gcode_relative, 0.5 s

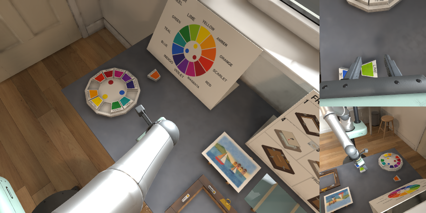R 586 -1 58, 4 37 -93, 100 6 6, 52. Camera 457 -178 771, 29 30 -91, 76 -65 3

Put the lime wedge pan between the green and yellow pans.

G91 G1 X-8.6 Y-25.1 Z-8.3 A3.8 B3.0 C0.6 S51.6
